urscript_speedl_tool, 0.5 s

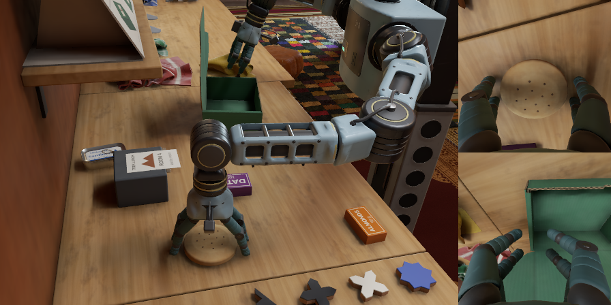R 35 466 1258, -34 94 0, 0 0 -100, 37, tips 19 -26 131, 19 27 131, -19 26 131, -19 -27 131. L -20 582 597, 0 100 0, -100 0 -1, 112, tips 19 67 130, 19 -68 130, -19 -67 130, -19 68 130. Base. Camera 1396, 2 53 85, 100 -3 0

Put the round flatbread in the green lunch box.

speedl(in_tool([0.000, 0.000, 0.000, 0.00, 0.00, 0.00]), a=5) # right
rq_move(170) # right
set_thumb([0.000, 0.000, 0.000]) # right
set_index([0.000, 0.000, 0.000]) # right
set_middle([0.000, 0.000, 0.000]) # right
set_ring([0.000, 0.000, 0.000]) # right
speedl(in_tool([0.000, 0.000, 0.000, 0.00, 0.00, 0.00]), a=5) # left
rq_move(19) # left
set_thumb([0.000, -0.017, 0.002]) # left
set_index([0.000, 0.018, 0.002]) # left
set_middle([0.000, 0.016, 0.001]) # left
set_ring([0.000, -0.016, 0.001]) # left
set_base([0.000, 0.000, 0.000])
